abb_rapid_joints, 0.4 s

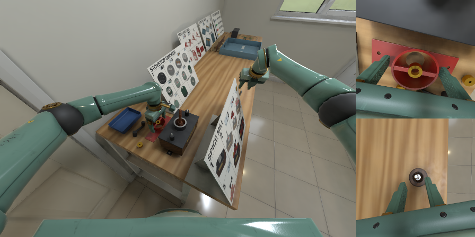R joints 83 35 -72 54 -143 84 8, 691 -371 1023, 42 -12 -90, -24 -97 2, 36. L joints 76 19 -86 73 105 -99 -33, 531 104 902, -1 0 -100, -89 46 1, 98. Torso joints 373. Base. Head 0 49. Camera 132 0 1407, 65 0 -76, 0 -100 0
T_ROB_R: MoveAbsJ [83.1,35.4,-72.0,53.6,-143.1,84.3,7.7], vmax, fine, tool0;
T_ROB_R: g_MoveTo 36.0;
T_ROB_L: MoveAbsJ [76.4,19.4,-86.1,72.7,104.6,-99.4,-32.9], vmax, fine, tool0;
T_ROB_L: g_MoveTo 98.5;
Set_torso [373.5];
Set_base [0.0,0.0,0.0];
Set_head [-0.3,49.4];

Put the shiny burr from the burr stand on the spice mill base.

T_ROB_R: MoveAbsJ [80.2,30.1,-70.4,42.3,-141.6,77.0,6.5], vmax, fine, tool0;
T_ROB_L: MoveAbsJ [81.9,22.2,-83.8,80.2,113.6,-102.2,-21.7], vmax, fine, tool0;
T_ROB_L: g_MoveTo 58.5;
Set_base [0.1,0.0,0.0];
Set_head [-0.1,49.3];
